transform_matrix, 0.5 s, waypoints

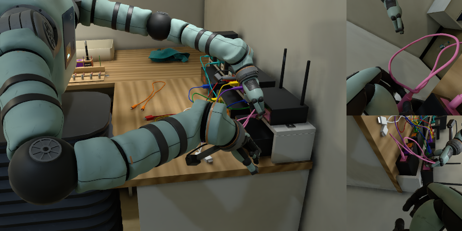R 512 -331 121, 56 -26 -79, 42 91 0, 8, tips 14 25 91, 15 54 92, 5 37 63. L 604 -91 119, 24 -9 -97, -5 99 -10, 1, tips 14 -28 90, 15 -46 92, 5 -37 52. Base. Camera 252 -894 531, 12 90 -43, 99 -14 -2
right matrix: -0.716 0.415 0.561 0.512 0.326 0.910 -0.257 -0.331 -0.617 -0.001 -0.787 0.121; gripper: 0.008; thumb: 0.014 0.025 0.091; index: 0.015 0.054 0.092; middle: 0.005 0.037 0.063
left matrix: -0.970 -0.045 0.237 0.604 -0.069 0.993 -0.091 -0.091 -0.231 -0.105 -0.967 0.119; gripper: 0.001; thumb: 0.014 -0.028 0.090; index: 0.015 -0.046 0.092; middle: 0.005 -0.037 0.052
base: 0.000 0.000 0.000

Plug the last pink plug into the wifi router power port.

right matrix: -0.716 0.415 0.561 0.512 0.325 0.910 -0.258 -0.332 -0.617 -0.002 -0.787 0.120; thumb: 0.014 0.024 0.091; index: 0.015 0.054 0.091; middle: 0.005 0.036 0.062
left matrix: -0.970 -0.046 0.240 0.613 -0.069 0.994 -0.090 -0.092 -0.234 -0.104 -0.967 0.120; gripper: 0.000; thumb: 0.016 -0.041 0.084; index: 0.019 -0.034 0.084; middle: 0.005 -0.038 0.053
